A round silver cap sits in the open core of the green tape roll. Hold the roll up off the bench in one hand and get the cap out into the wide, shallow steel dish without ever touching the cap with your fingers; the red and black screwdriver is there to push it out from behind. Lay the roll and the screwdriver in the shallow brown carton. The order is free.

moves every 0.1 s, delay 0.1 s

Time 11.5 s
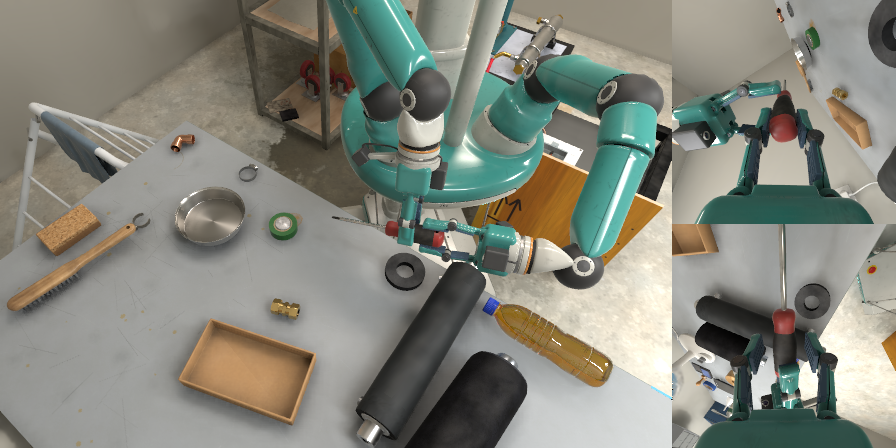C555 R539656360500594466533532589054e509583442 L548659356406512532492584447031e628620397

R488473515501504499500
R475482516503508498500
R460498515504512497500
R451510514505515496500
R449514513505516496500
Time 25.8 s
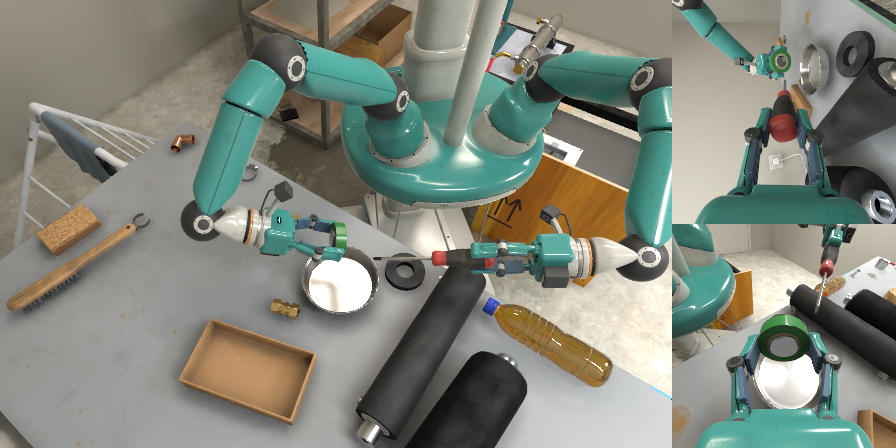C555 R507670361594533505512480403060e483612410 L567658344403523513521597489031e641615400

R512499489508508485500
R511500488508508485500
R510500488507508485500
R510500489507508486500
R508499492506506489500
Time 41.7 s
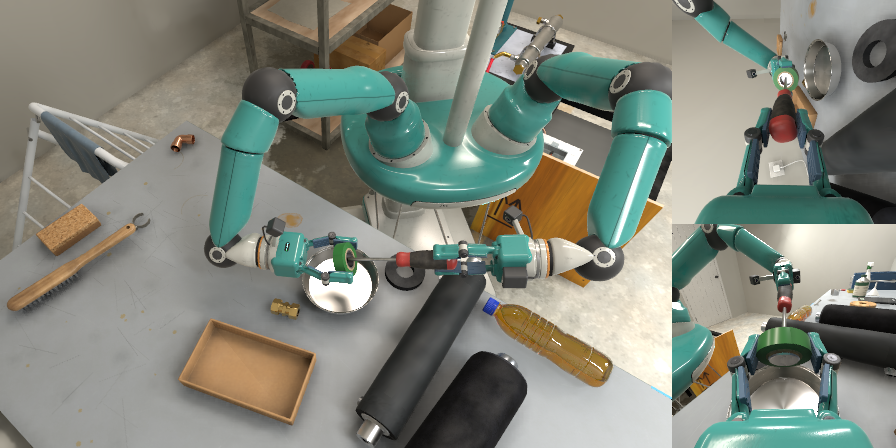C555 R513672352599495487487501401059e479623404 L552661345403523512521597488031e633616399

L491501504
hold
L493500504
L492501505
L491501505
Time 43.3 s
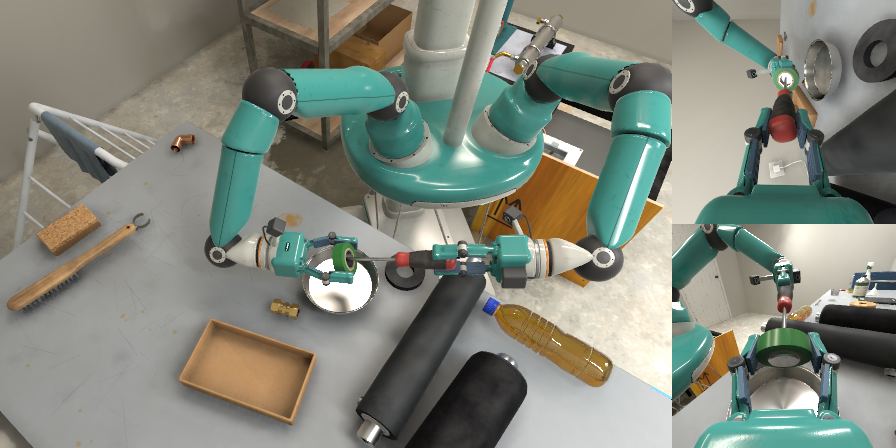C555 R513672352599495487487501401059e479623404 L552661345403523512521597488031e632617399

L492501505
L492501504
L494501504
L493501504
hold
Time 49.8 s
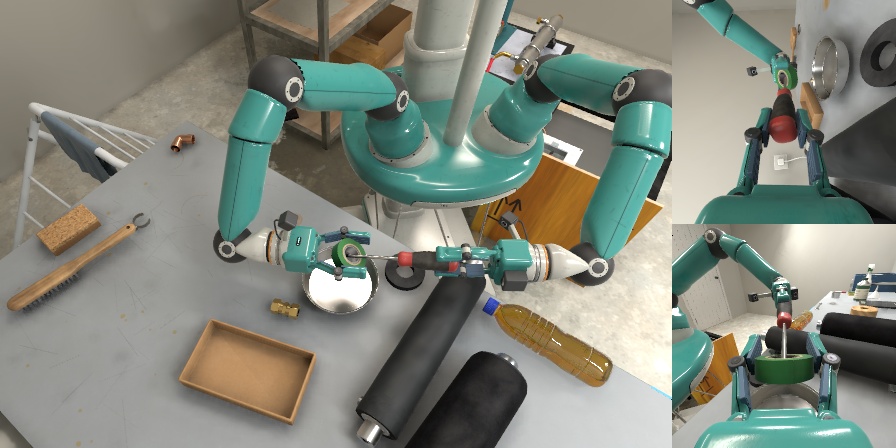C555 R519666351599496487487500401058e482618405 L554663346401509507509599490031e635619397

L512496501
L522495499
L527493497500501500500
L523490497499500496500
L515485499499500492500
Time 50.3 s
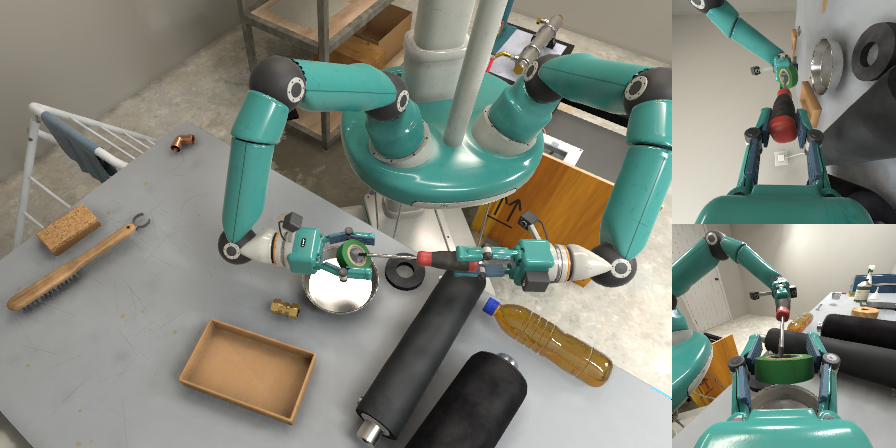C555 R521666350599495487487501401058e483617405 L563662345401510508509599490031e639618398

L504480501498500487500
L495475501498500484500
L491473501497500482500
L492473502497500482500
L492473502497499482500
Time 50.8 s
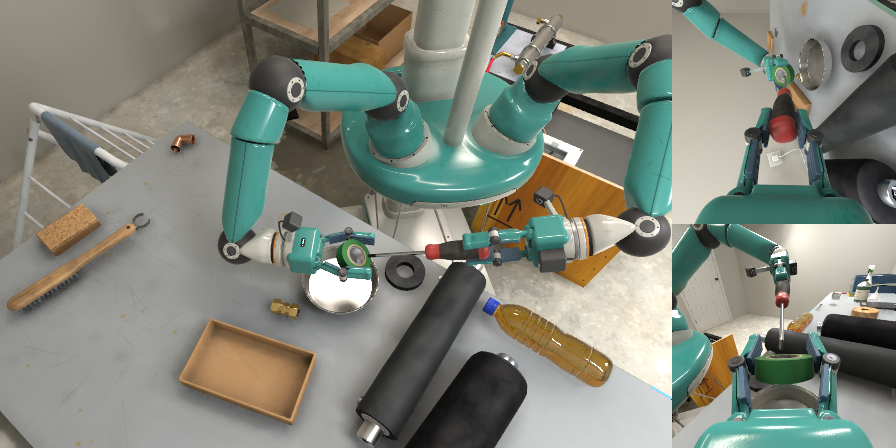C555 R521666350599495487487501401058e483617405 L563650345407536507535593486031e639608405

L493474501497499483500
L493480501498500487500
L494487501499500491500
L494497501499500495500
L494503501
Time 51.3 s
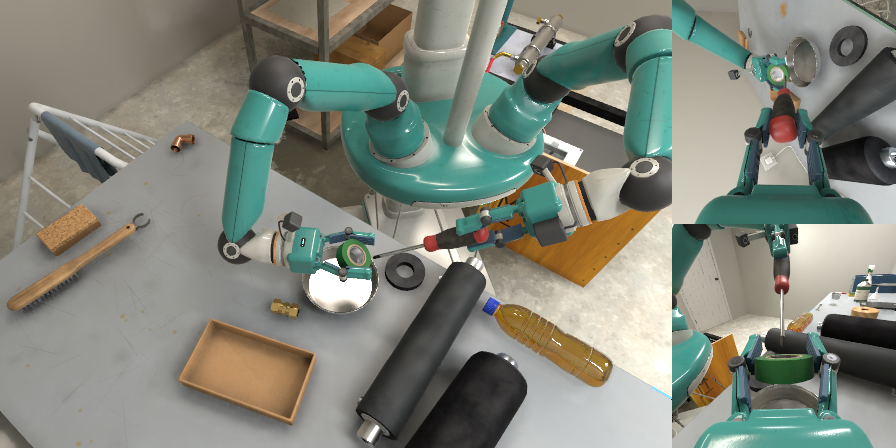C555 R521666350599495487487501401058e483617405 L559641345419558505557581484031e632603410

L496507501500500501500
L499509501501499503500
R500498501 L501510501501500505500
L502512501501500506500
L502513501501500506500
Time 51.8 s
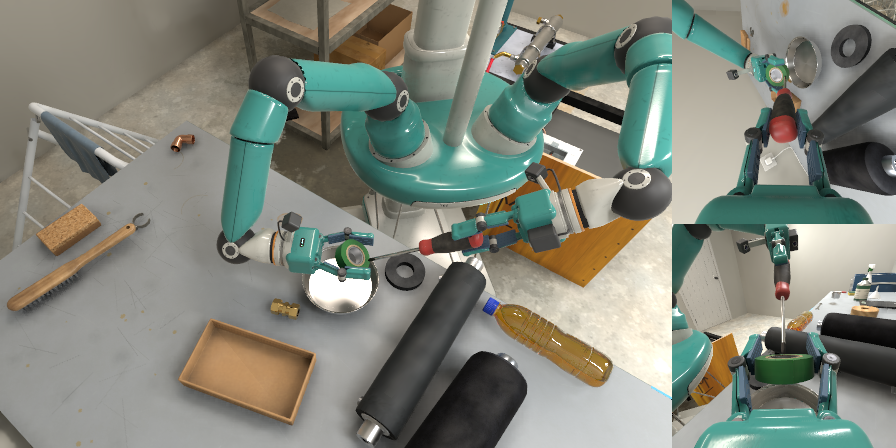C555 R520666351599496487487501401058e483617405 L559645345416554505552584484031e632603409

L502514501501500506500
L501514501501500505500
L500515502501500505500
R503496501500499499500 L499516502500500505500
L498516502501500505500
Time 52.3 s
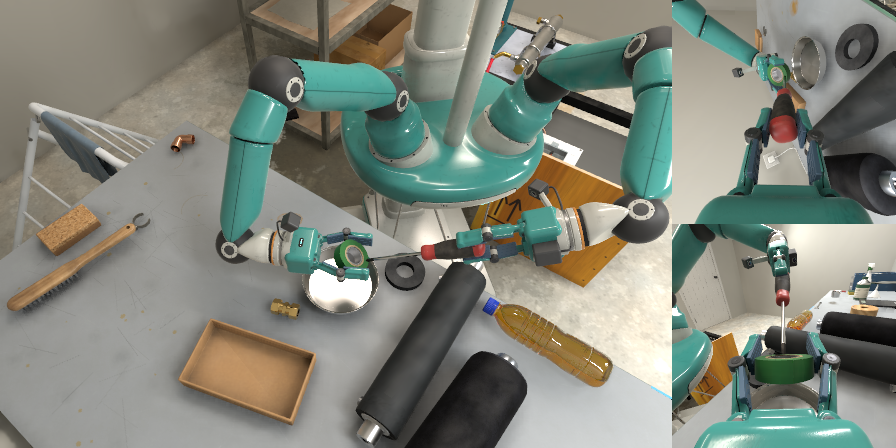C555 R520667351599496486486501401058e483617405 L561651345409541506540590486031e636606407

L498516502501500505500
L498516501501499505500
L498516501501499505500
L498515501500499505500
L497515501500499504500
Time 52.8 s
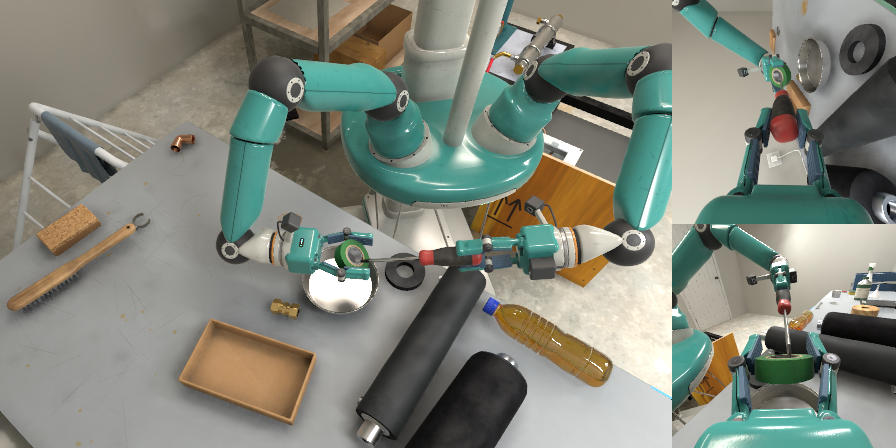C555 R520667351599496487487501401058e483618405 L562658345404527507526596488031e638611403

L497515501501499504500
L498514501501499504500
L498512501500498503500
L502507500
L506503499500499498500
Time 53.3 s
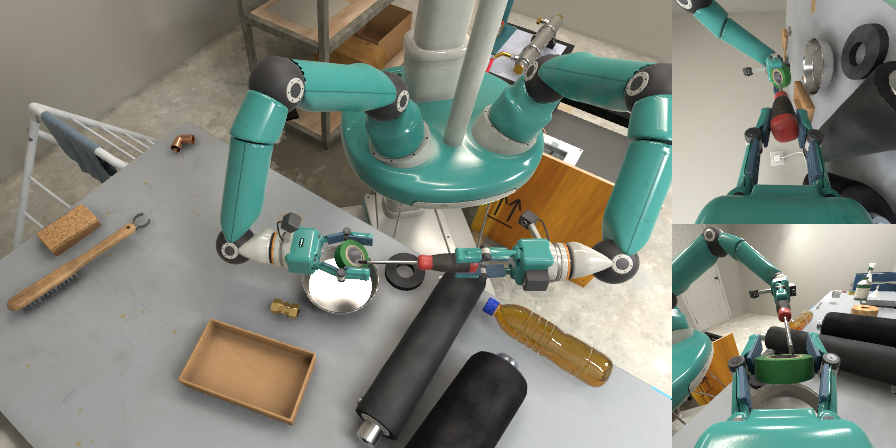C555 R520666350599496487487501401058e483618405 L562664345401515508514598489031e640617399

L507501499
hold
hold
hold
hold
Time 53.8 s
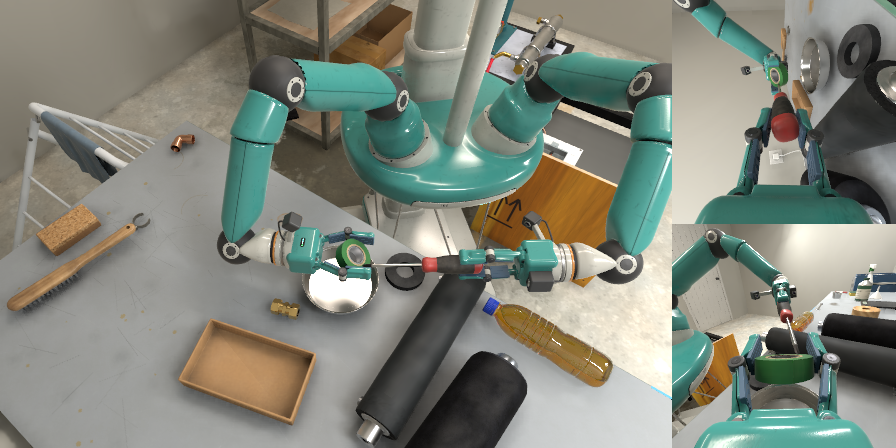C555 R520666351599495487487501401058e483617405 L564665345402516507515598489031e641617399

L505496498500503498500
L508491497501505497500
L507486497501506497500
L502483499501505497500
L496482502500503496500
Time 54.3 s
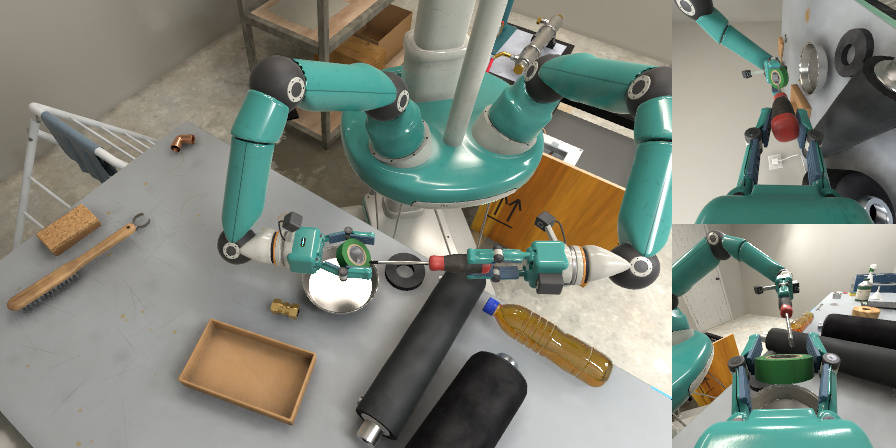C555 R521666351599495487487501401058e483617405 L567661344403520514519598489031e641618398

L491482503499501495500
L490483504499500495500
L491486504500500496500
L495492502
hold
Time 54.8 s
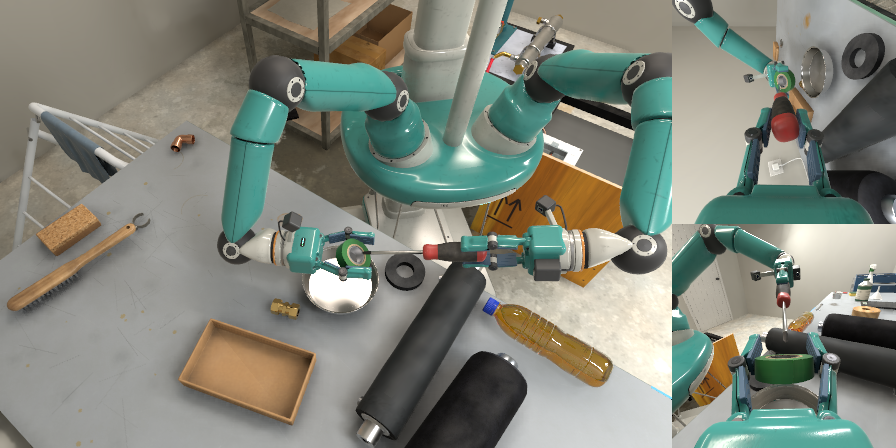C555 R521666351599495487487501401058e483617405 L562654345405529516527596489031e637613401

hold
hold
L501498501500501498500
L502498500499501495500
L502498499499501494500
L501498500500501495500
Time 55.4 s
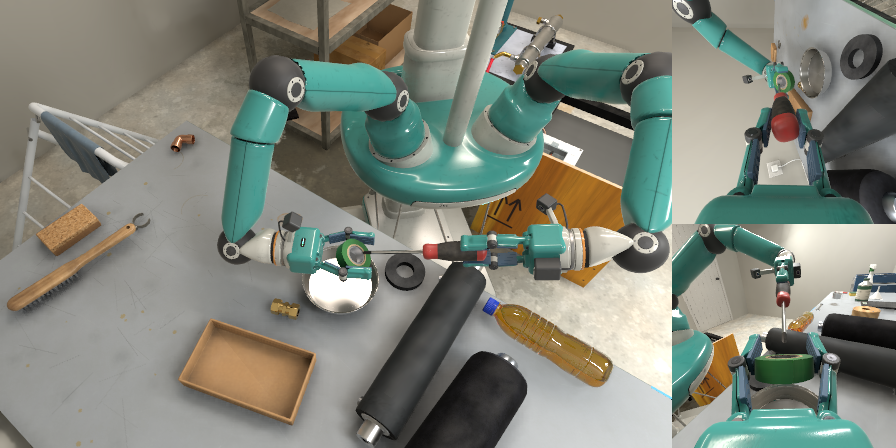C555 R521666351599495487487501401058e483617405 L563653345407532516530595488031e637613401

L494500501
L487502502
L484503503
L484503503
L484504503
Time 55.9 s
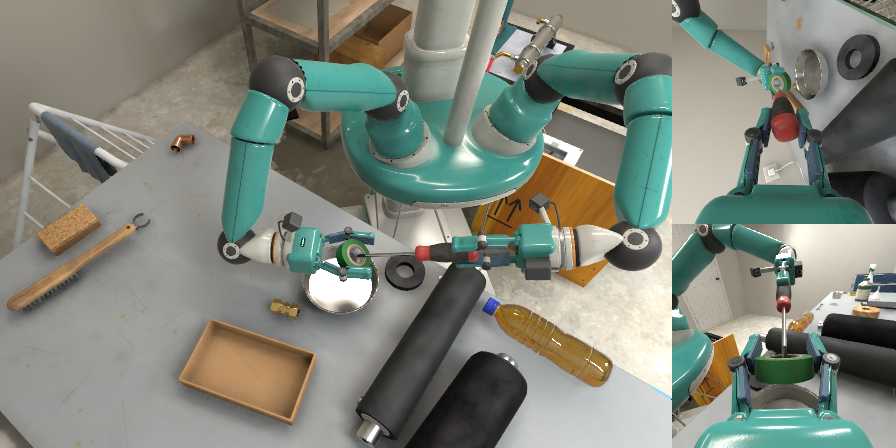C555 R521666351599495487487501401058e483617405 L559654345408536517534593488031e634613401

R500497500 L485503503
R500489500499500497500 L490499502500500504500
R500478501499500495500 L495495502501500508500
R503469501499500494500 L497488502501500510500
R504463501499500493500 L498481502501500509500
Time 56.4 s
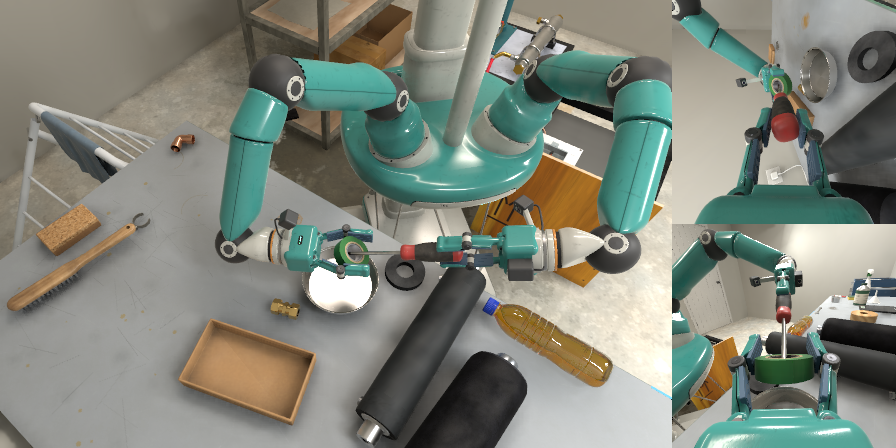C555 R519662350599492487487501401058e483616406 L554655346406530518529595488031e631615400

R504460501499500493500 L497476502501500509500
R504460501499500493500 L497476502501500510500
R504459501499499492500 L496477502501500511500
R504459500499499491500 L496478502502500511500
R504462500499499493500 L495482503502500512500
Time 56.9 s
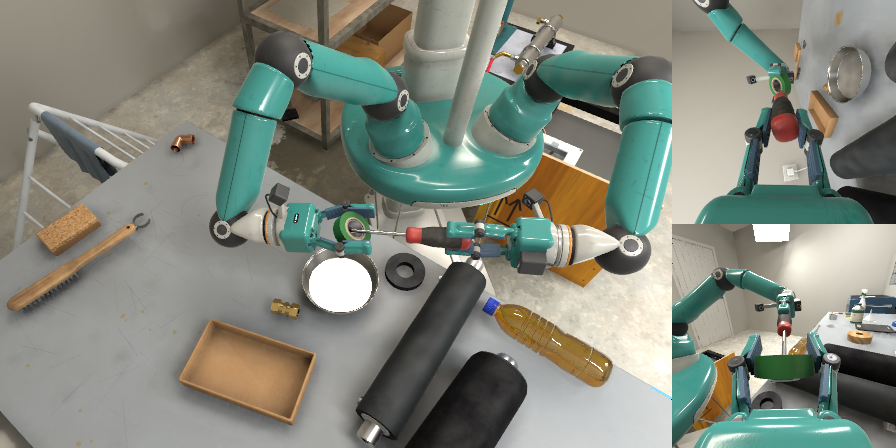C555 R519643351597482487487501401058e486609410 L554644346402513518511599490031e633614400

R504466501499500494500 L495487503502500513500
R504468501 L493490503502500514500
R504469500 L492492503502500515500
R504468500 L490493503502500516500
R504469500 L490493503502500516500
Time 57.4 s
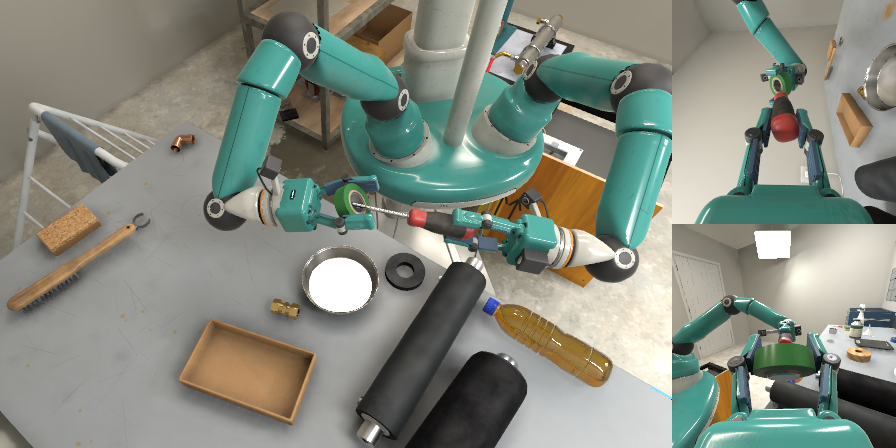C555 R519627351596476487487501401058e489603414 L553637346402487518486599494030e633617398

R503472501 L488495504502500516500
R503477501 L487498504502500516500
R503484500 L486504503502500516500
R503490500 L486508503502500514500
L490506503501499508500
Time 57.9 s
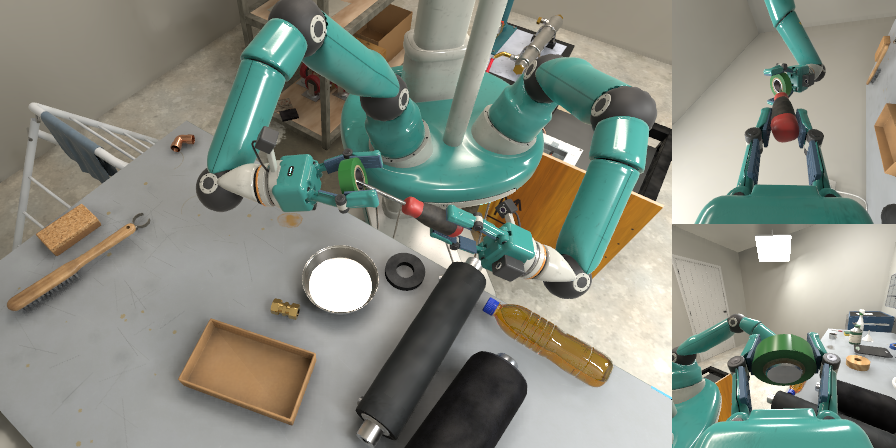C555 R520615351596476487487501401058e492600418 L549637347412456517455589498030e626626394

L495501503500499502500
R503497501 L497498502500500499500
hold
R502498500
hold
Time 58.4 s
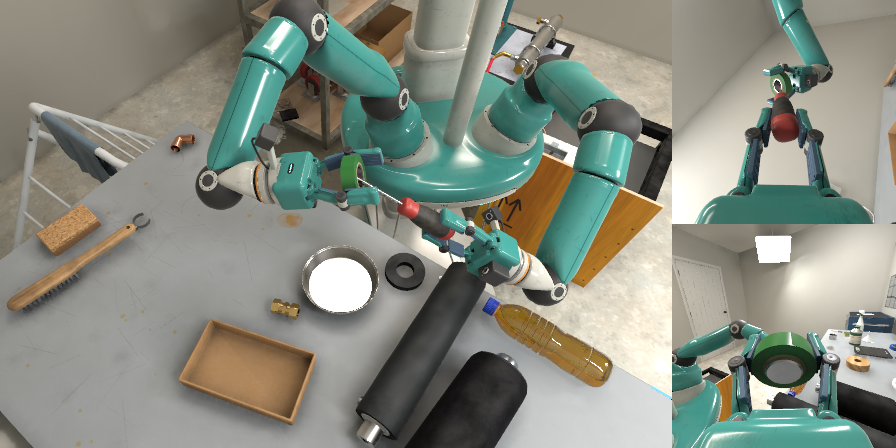C555 R520614351596475487487501401058e492599418 L547639347416448516448585498030e623630392

hold
L503502501
L508504500500500498500
R502499500 L512498499499500493500
R501502501 L512491499498500487500
R500508502500500501500 L511491500498500485500
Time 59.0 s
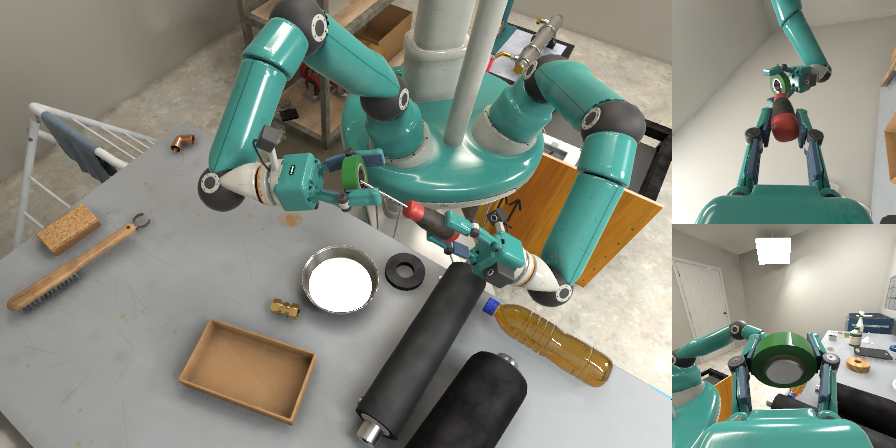C555 R520614350596474487487501401058e492599418 L550639346414451516450587498030e626629392

R500515502500500503500 L510498500499500486500
R500522500501500503500 L509504498499500487500
R500526500501500503500 L507508499498500488500
R500527501501500504500 L506509500498500489500
R500527501500500504500 L506508500498500489500
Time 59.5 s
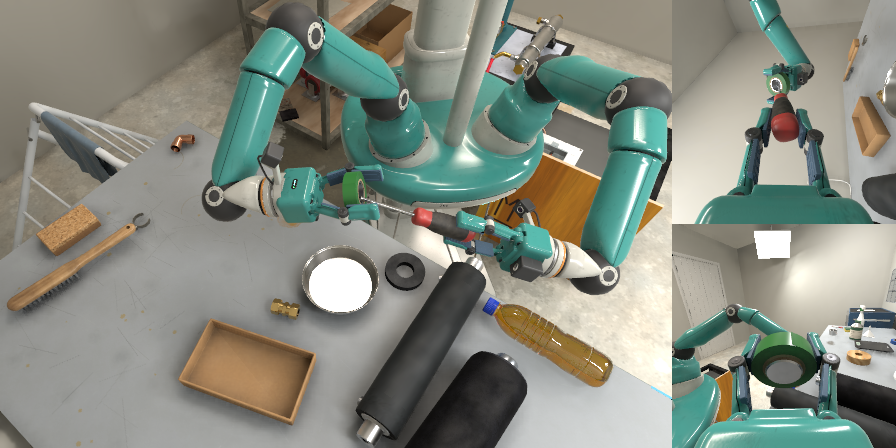C555 R520624350597477487487501401058e490602416 L555640346405475517474597495030e633621396

R500528501500500504500 L506508500498500489500
R500528500500500504500 L504510500499500489500
R501531501501499504500 L503514500499500489500
R501535501501499505500 L502517501498500489500
R500538500501500505500 L502519500498500489500
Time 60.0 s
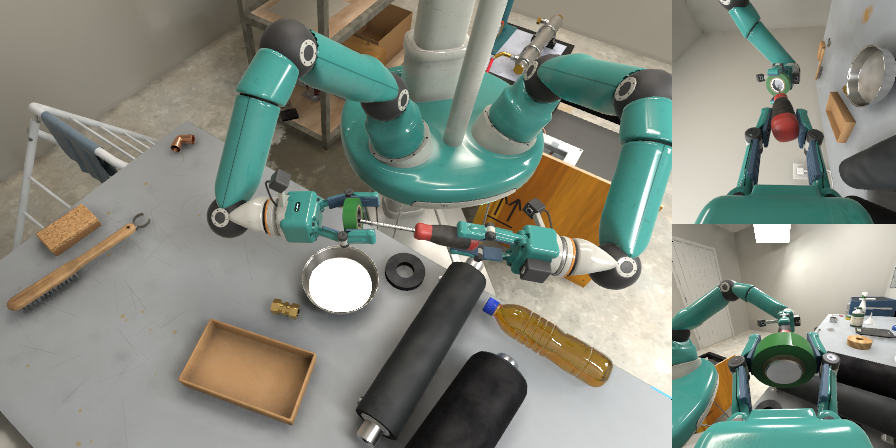C555 R520640351598484487487501401058e488607412 L557646346402496518495600493030e635619398

R500537500500500505500 L501520501499500490500
R500536501500500505500 L500520501499500490500
R501534501501500505500 L500518501499500490500
R500527501501500504500 L500515501499501493500
R500517501 L500512501
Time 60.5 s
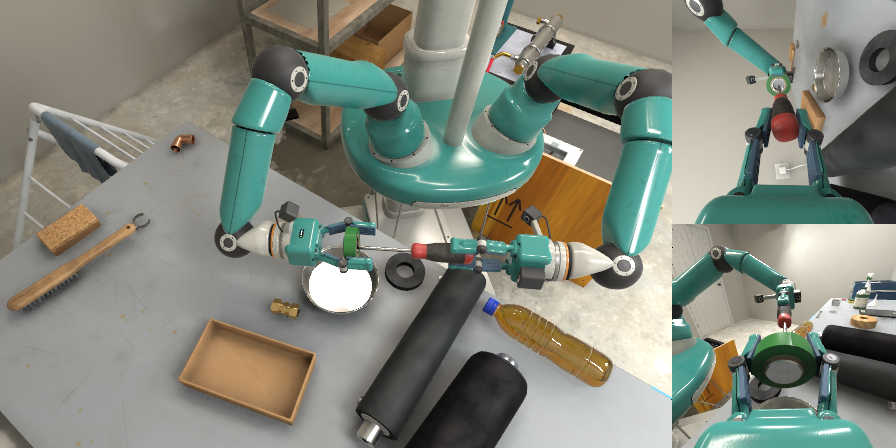C555 R521660350599493487487501401058e484615406 L558657345403515517514599490030e635618398

R500507501 L500507501500500499500
R500501501500500501500
R500499501 L500498501
hold
hold
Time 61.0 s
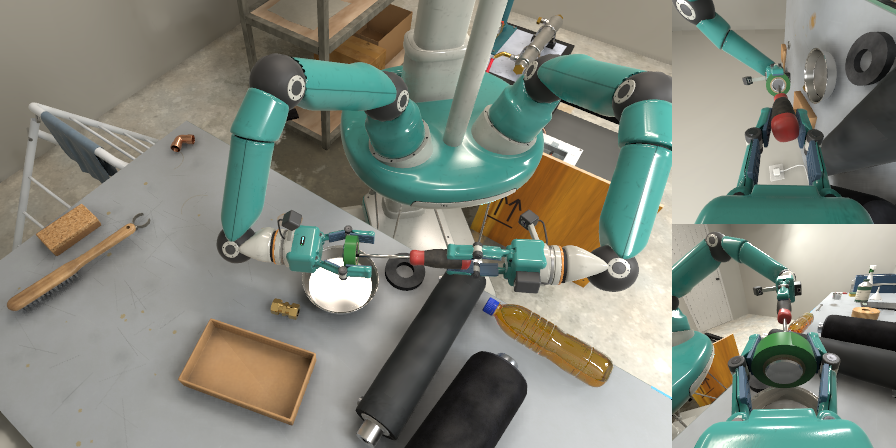C555 R521665351599495487487501401058e483617405 L558661346403519518517598490030e635619397

R500498500 L496500501500500502500
L493501501
L492501502500500502500
L492500501
L491499502
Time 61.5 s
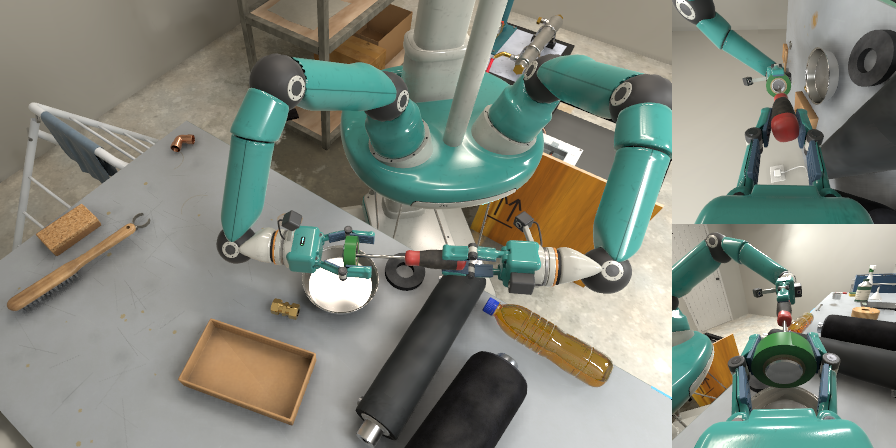C555 R520665350599495487487501401058e483617405 L556662346403517518515598490030e634620396

L489499503
L488500503
L487500504
L486500504
L485500504
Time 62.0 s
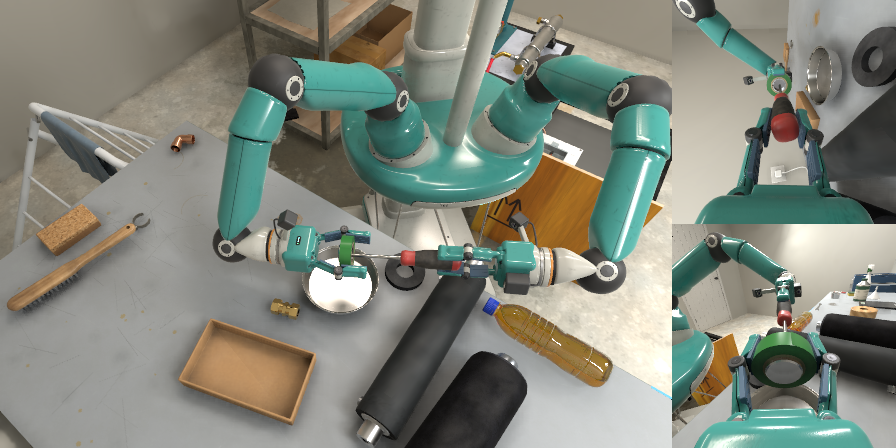C555 R519665351599496486486501401058e482617405 L554662345403516518515598490030e633621396

L484501505
L483501505
L482501505
L482501505
R512497500500499499490 L483502505
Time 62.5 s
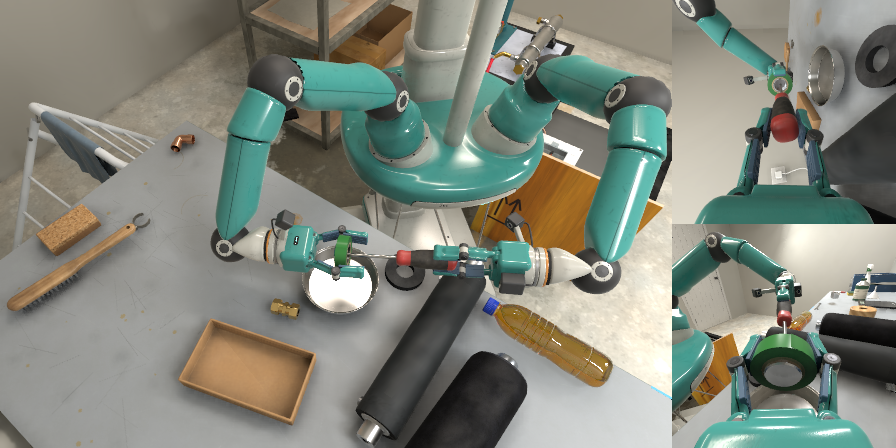C555 R518665351599496486486501401059e482617406 L552662346403516518514598490030e632621396

R508497500500500500490 L488500504
R505497501500500500490 L492500502
R505497501500499500490 L491500503
R505498501500499500490
L492500502500500499500
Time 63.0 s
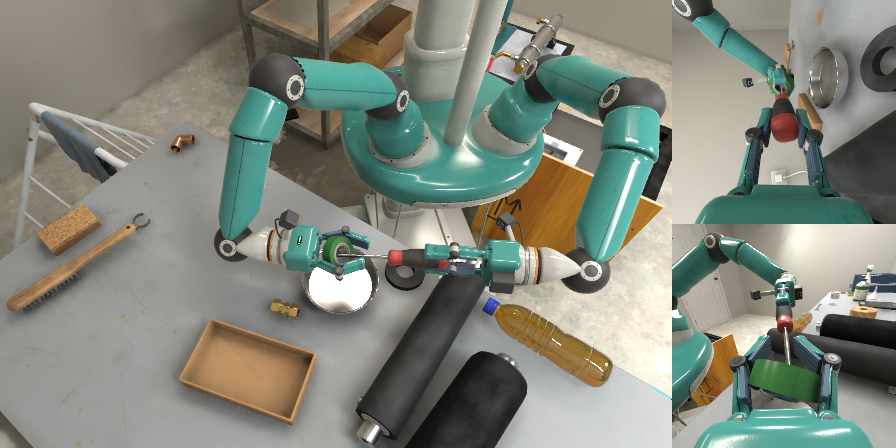C555 R519665351599495486486501401050e483617405 L549662346403516518514599490029e630621396

L493500502
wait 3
L492500503
hold
L491500503
hold
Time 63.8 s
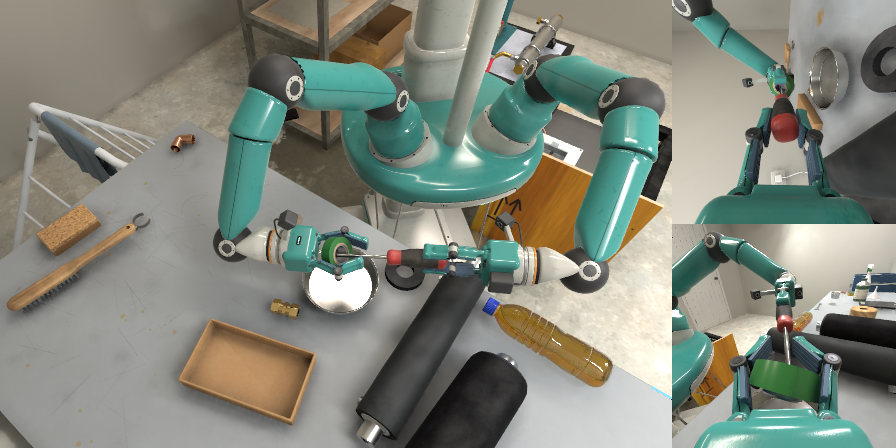C555 R519665351599496486486501401049e482617405 L548662346403516518514598490029e629621396

L490501503
L490501503
L490501503
L489501503
hold
R509497500 L489500503
L490500503
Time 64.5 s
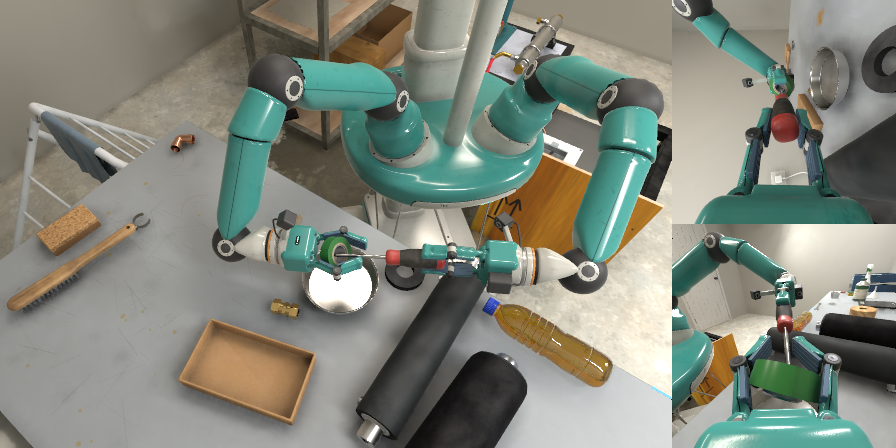C555 R518665351599496486486501401049e482617406 L548662346403516518514599490029e629622396

L491500503
L490501503
L489501503
L490501503
L491500504
